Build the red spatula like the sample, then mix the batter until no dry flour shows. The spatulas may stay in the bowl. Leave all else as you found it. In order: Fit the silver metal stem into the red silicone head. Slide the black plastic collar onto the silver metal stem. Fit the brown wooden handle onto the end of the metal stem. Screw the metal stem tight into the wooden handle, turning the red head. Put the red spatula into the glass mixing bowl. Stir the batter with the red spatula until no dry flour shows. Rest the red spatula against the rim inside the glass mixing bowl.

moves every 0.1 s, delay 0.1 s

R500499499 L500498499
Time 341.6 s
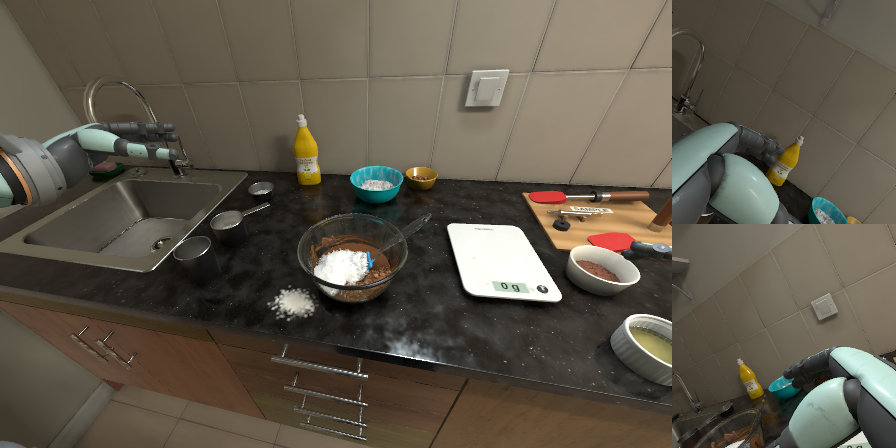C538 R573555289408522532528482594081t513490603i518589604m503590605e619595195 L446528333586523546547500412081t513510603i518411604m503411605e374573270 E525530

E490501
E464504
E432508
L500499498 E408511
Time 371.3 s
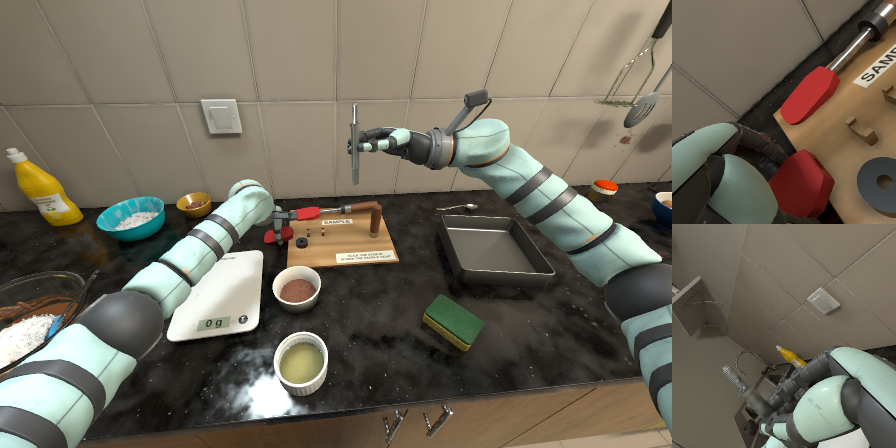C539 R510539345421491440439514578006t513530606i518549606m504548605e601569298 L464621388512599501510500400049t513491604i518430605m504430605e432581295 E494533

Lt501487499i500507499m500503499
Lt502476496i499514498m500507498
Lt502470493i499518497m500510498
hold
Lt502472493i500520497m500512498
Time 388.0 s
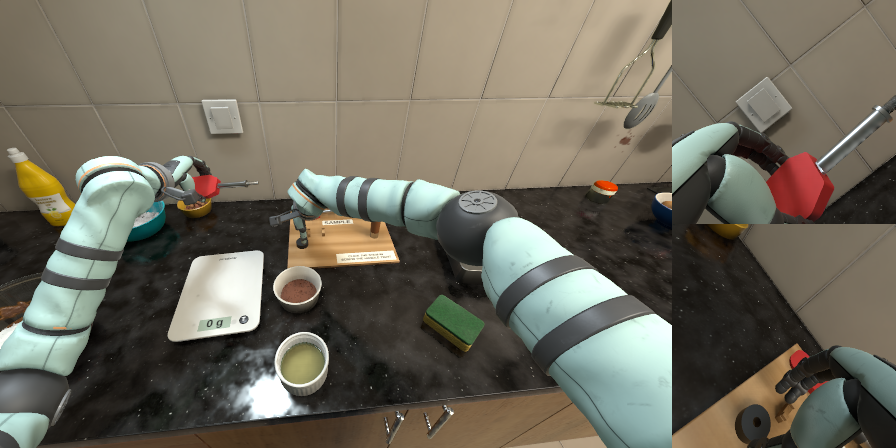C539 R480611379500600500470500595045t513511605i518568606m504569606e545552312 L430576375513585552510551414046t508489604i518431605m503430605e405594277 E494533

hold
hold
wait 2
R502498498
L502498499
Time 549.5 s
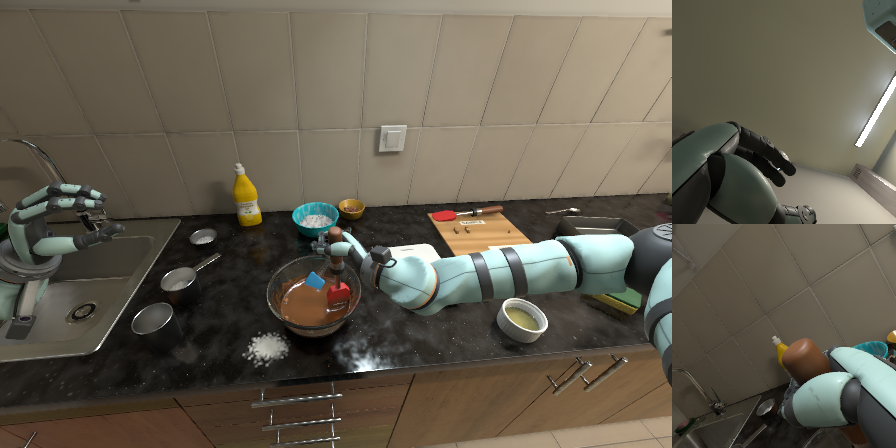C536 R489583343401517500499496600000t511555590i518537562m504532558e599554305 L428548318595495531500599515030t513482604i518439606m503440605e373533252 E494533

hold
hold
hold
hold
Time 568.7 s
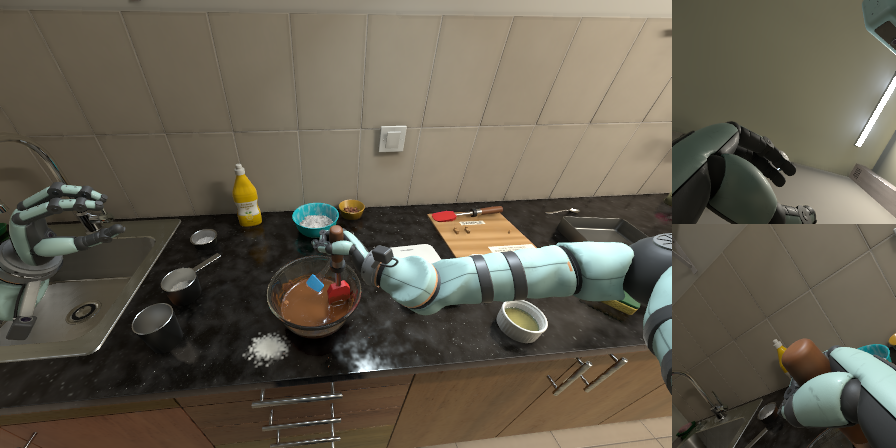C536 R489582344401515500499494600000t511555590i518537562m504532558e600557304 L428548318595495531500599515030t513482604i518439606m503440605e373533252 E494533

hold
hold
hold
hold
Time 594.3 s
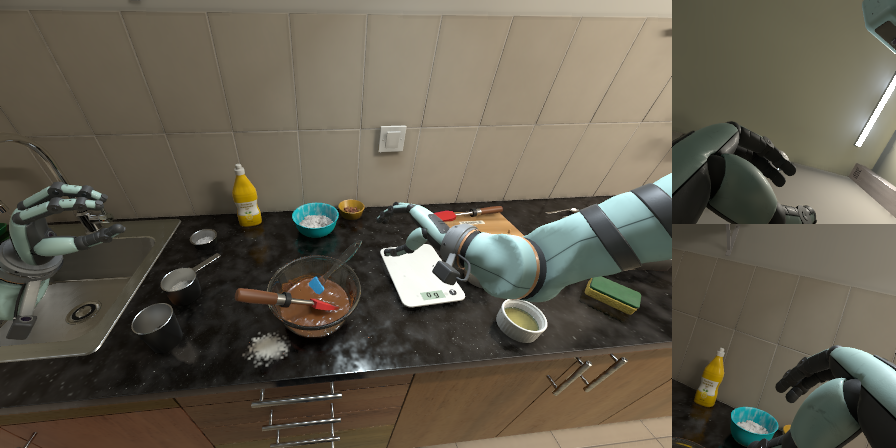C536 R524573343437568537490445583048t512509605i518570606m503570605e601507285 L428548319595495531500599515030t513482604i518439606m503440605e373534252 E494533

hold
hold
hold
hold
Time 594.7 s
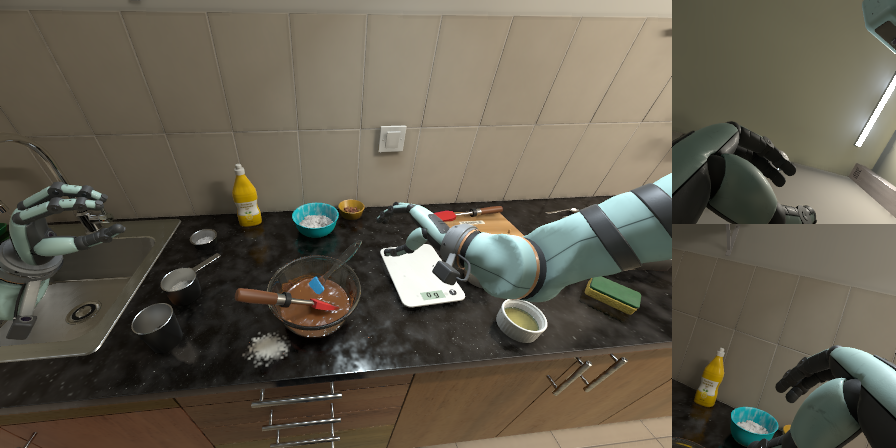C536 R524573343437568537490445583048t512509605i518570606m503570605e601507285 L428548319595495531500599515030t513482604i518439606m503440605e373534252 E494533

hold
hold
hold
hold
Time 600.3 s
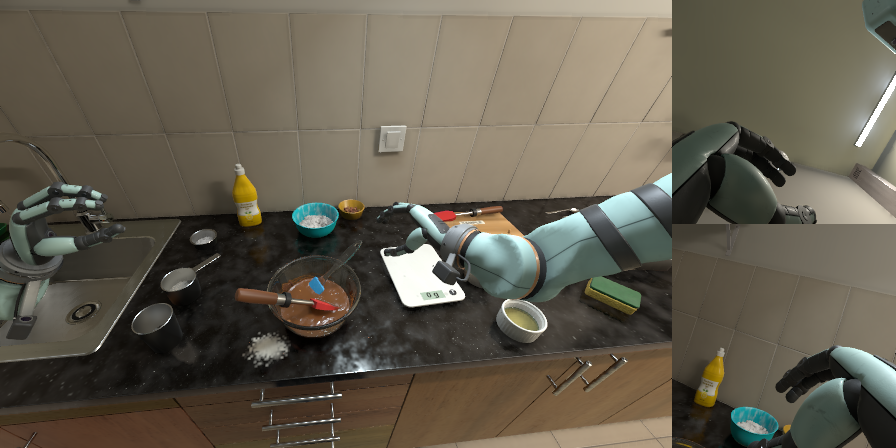C536 R524573343437568537490445583048t512509605i518570606m503570605e601507285 L428548319595495531500599515030t513482604i518439606m503440605e373534252 E494533

hold
hold
hold
hold
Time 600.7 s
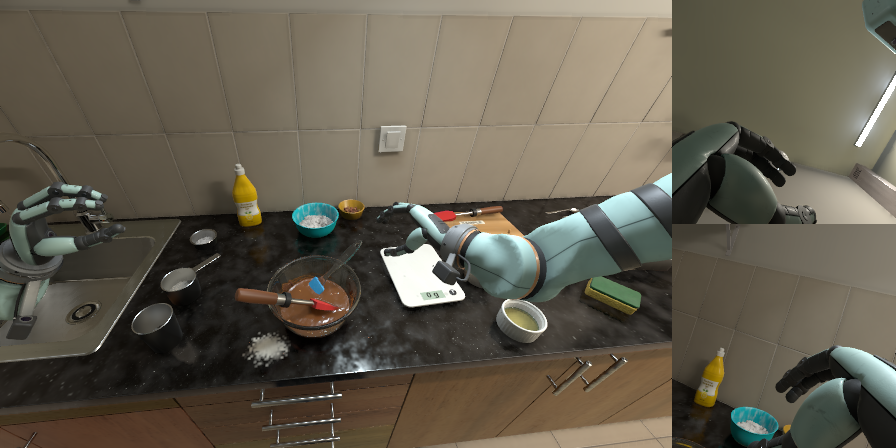C536 R524573343437568537490445583048t512509605i518570606m503570605e601507285 L428548319595495531500599515030t513482604i518439606m503440605e373534252 E494533

hold
hold
hold
hold
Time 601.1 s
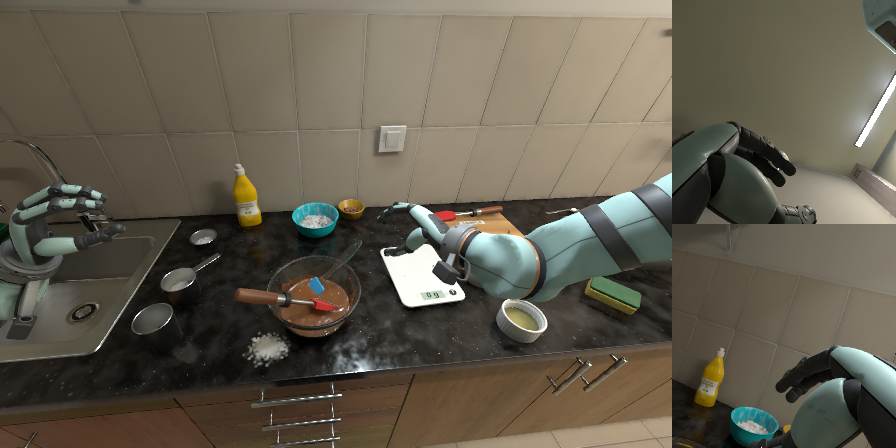C536 R524573343437568537490445583048t512509605i518570606m503570605e601507285 L428548319595495531500599515030t513482604i518439606m503440605e373534252 E494533

hold
hold
hold
hold
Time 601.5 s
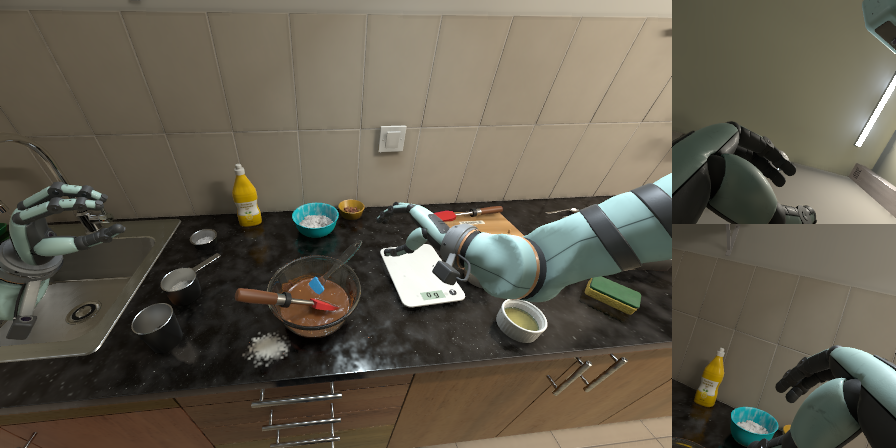C536 R524573343437568537490445583048t512509605i518570606m503570605e601507285 L428548319595495531500599515030t513482604i518439606m503440605e373534252 E494533

hold
hold
hold
hold
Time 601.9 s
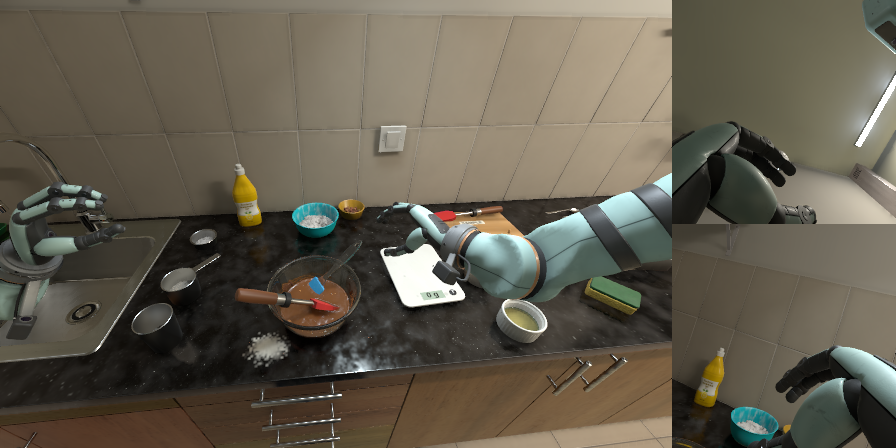C536 R524573343437568537490445583048t512509605i518570606m503570605e601507285 L428548319595495531500599515030t513482604i518439606m503440605e373534252 E494533

hold
hold
hold
hold
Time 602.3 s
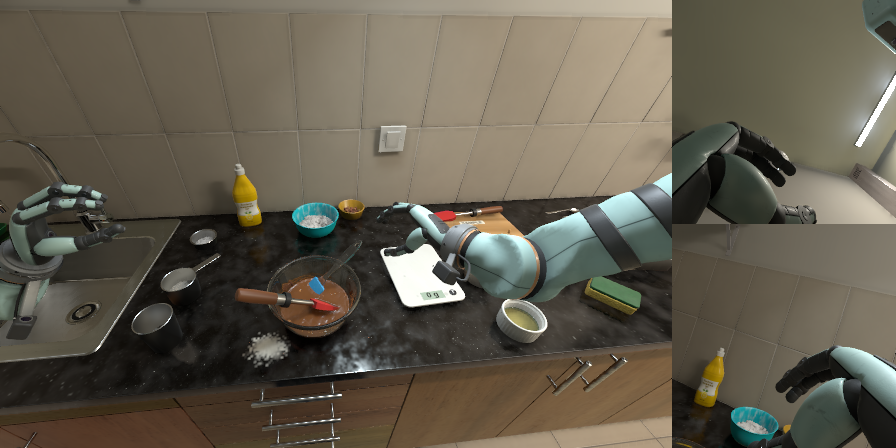C536 R524573343437568537490445583048t512509605i518570606m503570605e601507285 L428548319595495531500599515030t513482604i518439606m503440605e373534252 E494533

hold
hold
hold
hold
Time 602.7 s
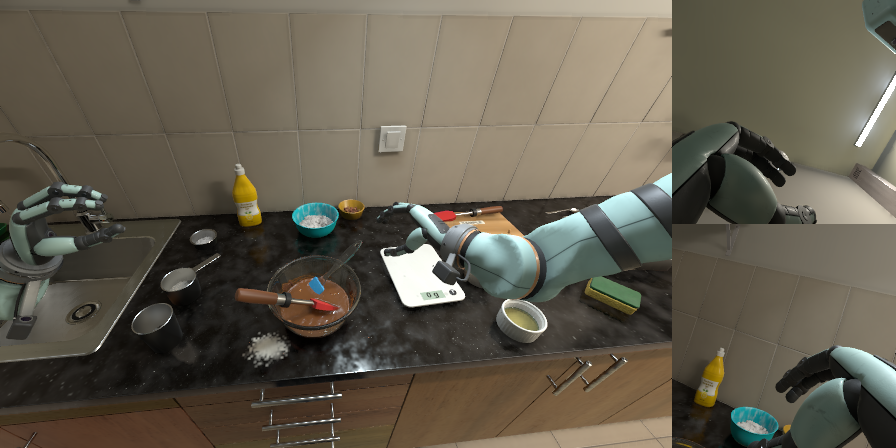C536 R524573343437568537490445583048t512509605i518570606m503570605e601507285 L428548319595495531500599515030t513482604i518439606m503440605e373534252 E494533

hold
hold
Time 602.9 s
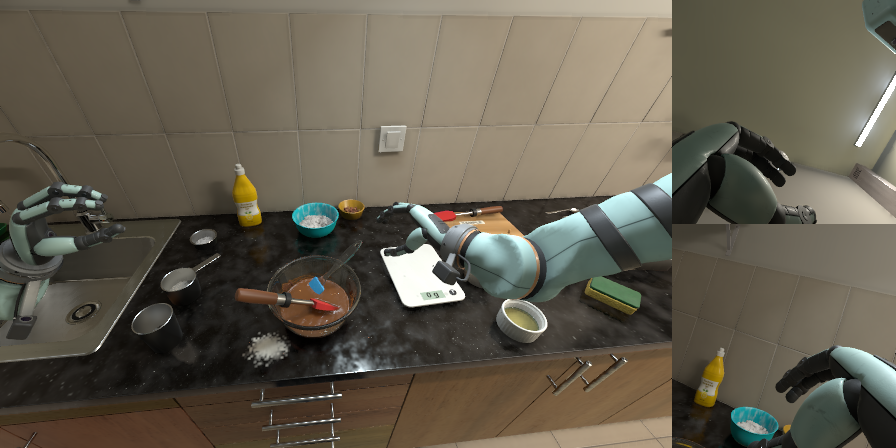C536 R524573343437568537490445583048t512509605i518570606m503570605e601507285 L428548319595495531500599515030t513482604i518439606m503440605e373534252 E494533

hold
hold
hold
hold
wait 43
done
